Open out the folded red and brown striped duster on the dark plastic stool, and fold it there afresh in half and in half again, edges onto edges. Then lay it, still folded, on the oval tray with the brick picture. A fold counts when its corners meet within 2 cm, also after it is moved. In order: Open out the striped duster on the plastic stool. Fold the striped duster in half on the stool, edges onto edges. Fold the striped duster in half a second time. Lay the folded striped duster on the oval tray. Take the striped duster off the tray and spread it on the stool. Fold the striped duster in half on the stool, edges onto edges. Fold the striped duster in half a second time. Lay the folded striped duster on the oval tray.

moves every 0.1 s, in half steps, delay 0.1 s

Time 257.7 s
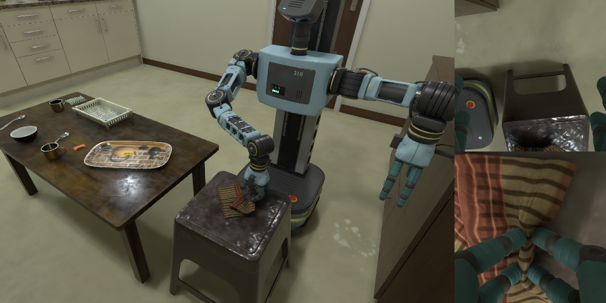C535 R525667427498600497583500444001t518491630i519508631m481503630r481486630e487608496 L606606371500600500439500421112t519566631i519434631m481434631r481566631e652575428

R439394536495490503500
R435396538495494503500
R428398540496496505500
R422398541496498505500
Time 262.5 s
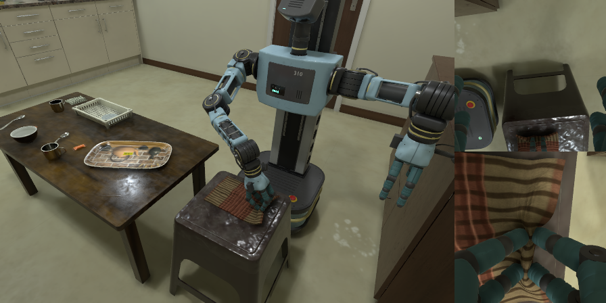C535 R535674417532593481580463452001t518491630i519508631m481504631r481487630e489616498 L606606371500600500439500421112t519566631i519434631m481434631r481566631e652575428

hold
R492474507500504500500e486488502
R483452515498508499500e466482511
R466438527495508493500
R450444537491506488500
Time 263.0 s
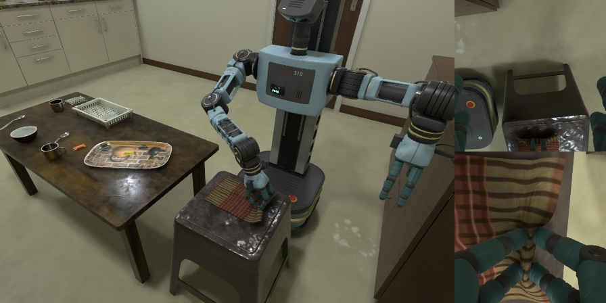C535 R533669418531593480578463450001t518491630i519508631m481504631r481487630e484614500 L606606371500600500439500421112t519566631i519434631m481434631r481566631e652575428

R436456546489504481500
R429468551488502480500
R425486553487500477500
R426500552486500479500
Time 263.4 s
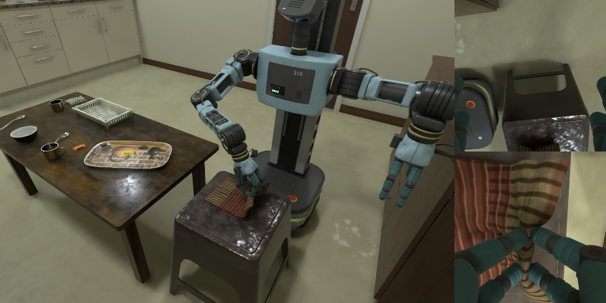C535 R523661425539588472573452451001t518492629i519509631m481504631r481487630e472616514 L606606371500600500439500421112t519566631i519434631m481434631r481566631e652575428

R432516548486500479500
R436526546488500480500
R438532543489498481500
R439536541489498481500
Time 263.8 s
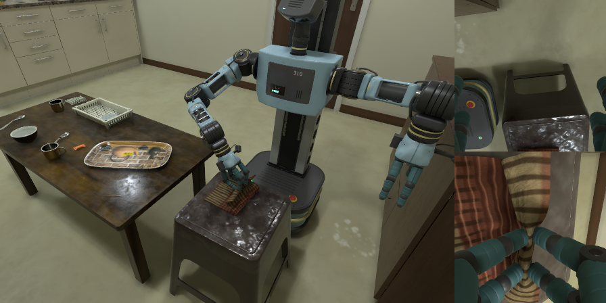C535 R511664433550580466566440456001t518492629i519509631m481504631r481487630e466620528 L606606371500600500439500421112t519566631i519434631m481434631r481566631e652575428

R441538543488500483500
R443536540490500484500i500462471
R461524528493500489500
R480512515497500495500
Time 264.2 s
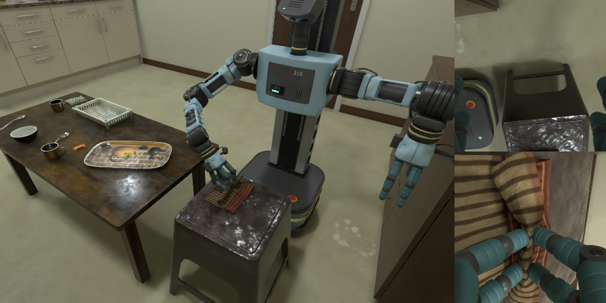C535 R501670440557572461560431460001t518492629i519509631m481504631r481487630e464623538 L606606371500600500439500421112t519566631i519434631m481434631r481566631e652575428

hold
hold
hold
Rt501519489i500466476m500469476r500532480
Rt501504497i500485490m500489491r500515493
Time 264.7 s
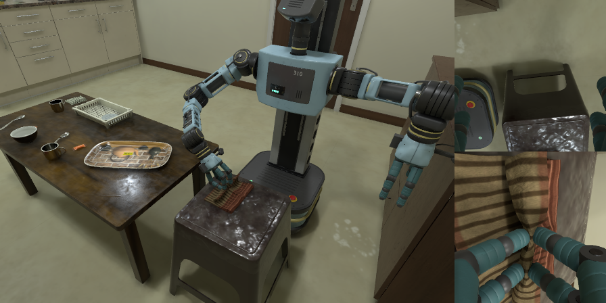C535 R500671441558571461559430461001t518492629i519509631m481504631r481487630e464623538 L606606371500600500439500421112t519566631i519434631m481434631r481566631e652575428

Rt500485501i500511498m500515499r500492500
Rt500478502i500521499m500525500r500483501
Rt500477502i500525500m500527500r500479501
Rt500487501i500517501m500519501r500485501
Rt500496500i500507500m500508500r500494500
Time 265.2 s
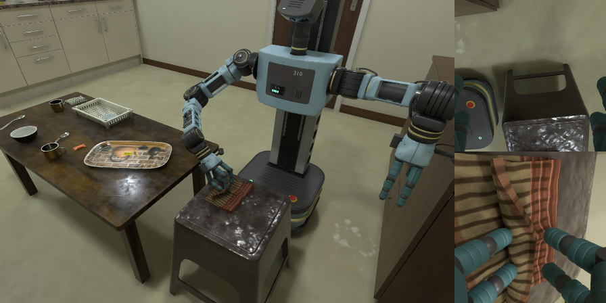C535 R500671441558571461559430461041t518471631i519527630m481527631r481473631e464623538 L606606371500600500439500421112t519566631i519434631m481434631r481566631e652575428

Rt500501500m500501500
R489496507t500503500i500495500m500495500r500505500
R472490519t500508499i500488498m500487498r500512498e488486516
R459480529503500505500t500512497i500481495m500480495r500519495
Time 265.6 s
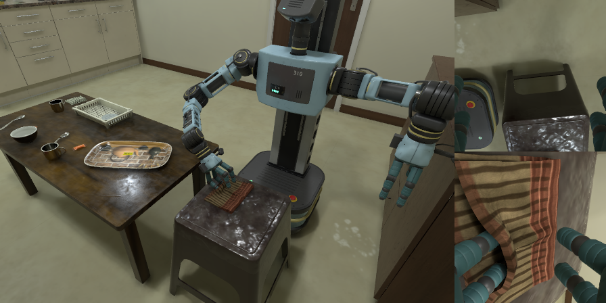C535 R499671441558571461559430461043t518470631i519529631m481529631r481471631e463623539 L606606371500600500439500421112t519566631i519434631m481434631r481566631e652575428

R459468529509500515500t500509498i500486497m500485497r500514497
R471454521517500526500i500493499m500493499r500507499
R484442508526500538500t500491502i500513503m500514503r500486503
R494442498525492543500i500516504r500484504
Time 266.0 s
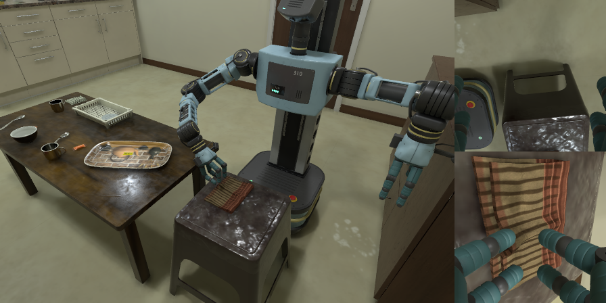C535 R493665445551579465566438456018t518480629i519514628m481514628r481486628e460616540 L606606371500600500439500421112t519566631i519434631m481434631r481566631e652575428

R499454492516476538500i500514503m500514503
R501470488507460531500r500493501
R501480488500448523500
R503486490497444520500m500502500
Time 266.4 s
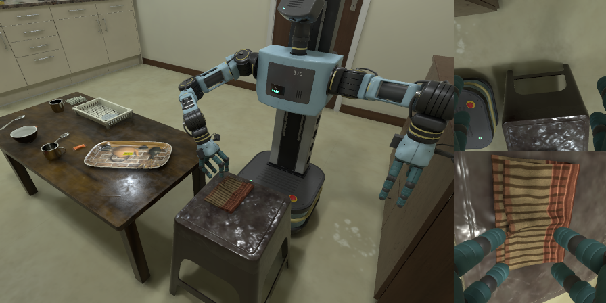C535 R492658444536591479583458463042t518471631i519529631m481529631r481471631e460611530 L606606371500600500439500421112t519566631i519434631m481434631r481566631e652575428

R502488491498442519500
R503488490497442520500
R503486490497442520500
R504486488497442520500
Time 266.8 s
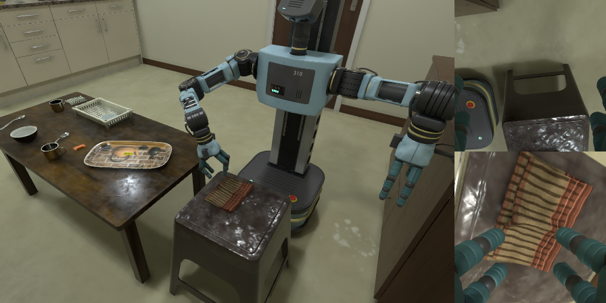C535 R492656442531595489595469495043t518471631i519530631m481530631r481470631e462609523 L606606371500600500439500421112t519566631i519434631m481434631r481566631e652575428

R504486488495442519500
R503488487495442519500
R503488487495442519500e514476463
R504488488497442520500
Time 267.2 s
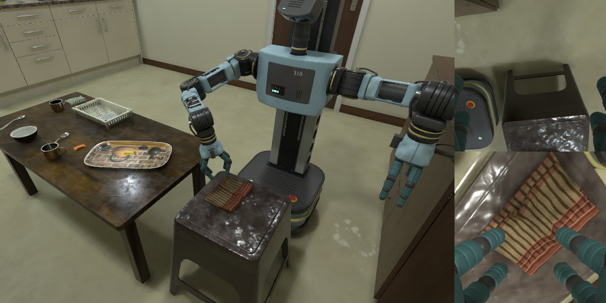C535 R493654440522597496594480529043t518471631i519530631m481530631r481470631e465605516 L606606371500600500439500421112t519566631i519434631m481434631r481566631e652575428

R503488487497444520500
R504488488497444520500
R504488488495442519500
R504488488495442519500
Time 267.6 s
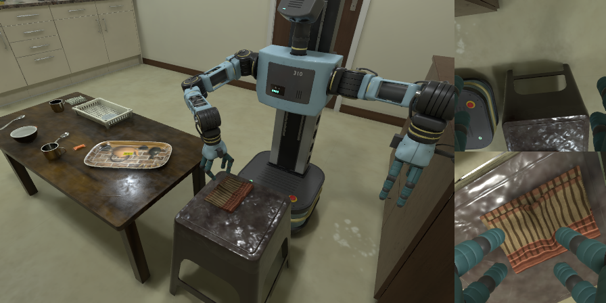C535 R493652438511599500580491559043t518471631i519530631m481530631r481470631e467602511 L606606371500600500439500421112t519566631i519434631m481434631r481566631e652575428

R503488490497442520500
R502490491498454516500
R502492494498472509500
hold
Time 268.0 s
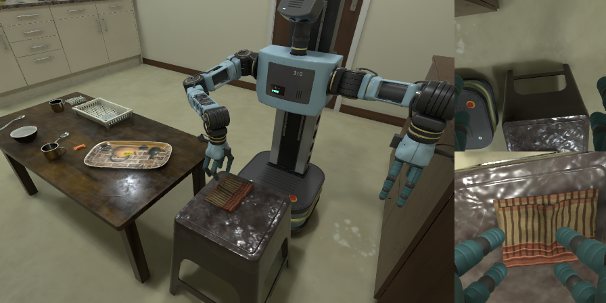C535 R493651436500600500558500582043t518471631i519530631m481530631r481470631e469600508 L606606371500600500439500421112t519566631i519434631m481434631r481566631e652575428

R499498502
hold
hold
R502524491t500504500i500495500m500495500r500505500
R503548480
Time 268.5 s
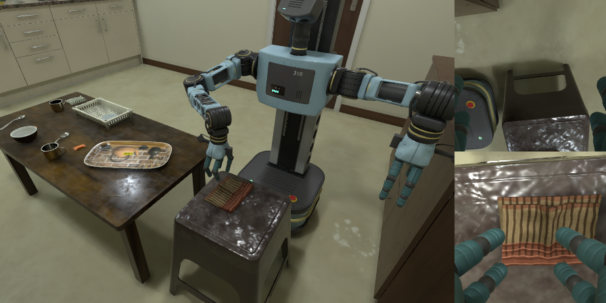C535 R493651435500600500556500583043t518471631i519530631m481530631r481470631e469600508 L606606371500600500439500421112t519566631i519434631m481434631r481566631e652575428

R503568470t500504500m500495500r500505500
R502572468t500506499i500490498m500490498r500510498
R502574468t501500500i500498500m500498500r500501500
R503574470t500507499i500488497m500488497r500512497
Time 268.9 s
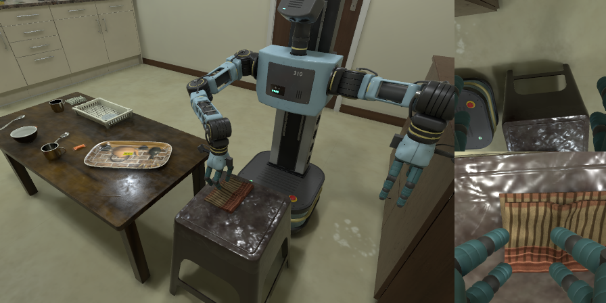C535 R494662430500600501556499583030t518476630i519522631m481523631r481477630e475604503 L606606371500600500439500421112t519566631i519434631m481434631r481566631e652575428

R503572470t500499501i500503501m500503501r500497501
R504570472
R502560481
R502546491
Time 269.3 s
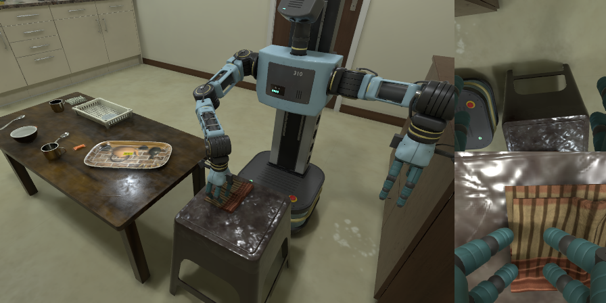C535 R494674425500600501556499583029t518477631i519522631m481522631r481478631e482608499 L606606371500600500439500421112t519566631i519434631m481434631r481566631e652575428

R500528497
Ri500501500
R499512502499500502500i500501500
hold
